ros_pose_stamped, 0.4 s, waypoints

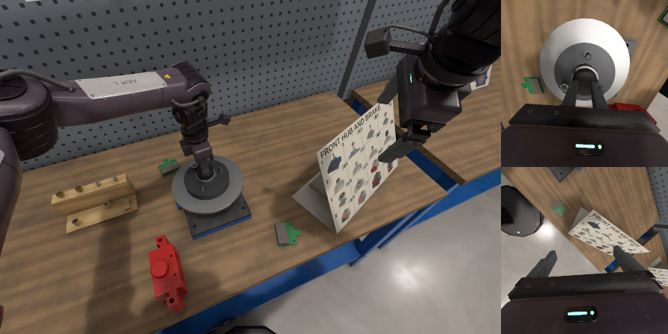R 444 -235 454, 29 0 -96, 94 -19 28, 110. L 591 143 168, 0 0 -100, -90 -44 0, 25. Base. Head 0 50. Camera 133 -1 720, 63 0 -77, 0 -100 0
right_pose: {position: {x: 0.4439, y: -0.2353, z: 0.4539}, orientation: {x: 0.764, y: 0.629, z: 0.113, w: 0.093}}
right_gripper: {position: 0.1100}
left_pose: {position: {x: 0.5913, y: 0.1429, z: 0.1684}, orientation: {x: -0.849, y: 0.528, z: 0.002, w: 0.001}}
left_gripper: {position: 0.0251}
base: {forward: 0.0000, left: 0.0000, turn_left: 0.000}
head: {pan: -0.001, tilt: 0.879}

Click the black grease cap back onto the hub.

right_pose: {position: {x: 0.4430, y: -0.2351, z: 0.4542}, orientation: {x: 0.764, y: 0.629, z: 0.113, w: 0.093}}
left_pose: {position: {x: 0.5914, y: 0.1423, z: 0.1616}, orientation: {x: -0.848, y: 0.529, z: 0.001, w: 0.001}}
base: {forward: 0.0000, left: 0.0001, turn_left: 0.001}
